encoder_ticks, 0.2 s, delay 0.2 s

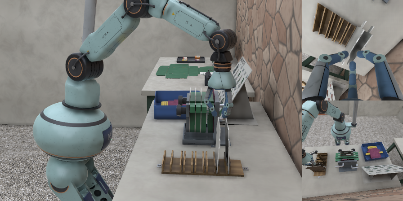R joints 26 35 74 4 64 -27, 529 -253 1012, 0 0 -100, 100 0 0, 26, tips 0 -21 147, 18 11 146, -18 11 147. Torso joints 280. Base. Camera 455 -1629 1429, -12 96 -26, 99 12 -1
2339,2448,2885,2092,2779,1739,26,0,-21,147,18,11,146,-18,11,147,280,0,0,2048

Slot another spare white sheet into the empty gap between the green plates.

2337,2451,2888,2090,2772,1742,26,0,-21,147,18,11,147,-18,11,147,280,0,0,2048
